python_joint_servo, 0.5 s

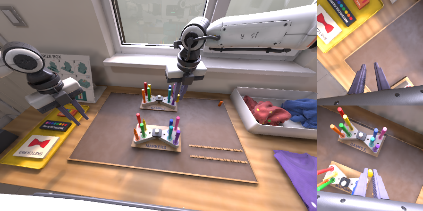R joints 114 18 -109 88 -75 74 53, 515 -46 199, 17 4 -99, 24 -97 0, 15. L joints 122 75 -120 117 98 -88 -80, 380 360 159, 0 0 -100, 87 -50 0, 25. Torso joints 318. Base. Camera 149 7 527, 68 6 -73, 9 -100 0
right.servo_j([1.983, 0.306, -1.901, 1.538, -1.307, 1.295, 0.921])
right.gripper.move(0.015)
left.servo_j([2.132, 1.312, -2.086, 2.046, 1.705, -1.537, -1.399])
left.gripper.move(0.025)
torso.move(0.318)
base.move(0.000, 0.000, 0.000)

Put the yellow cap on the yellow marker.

right.servo_j([1.997, 0.083, -1.841, 1.569, -1.287, 1.282, 1.093])
right.gripper.move(0.007)
left.servo_j([2.130, 1.313, -2.088, 2.047, 1.703, -1.534, -1.399])
torso.move(0.319)
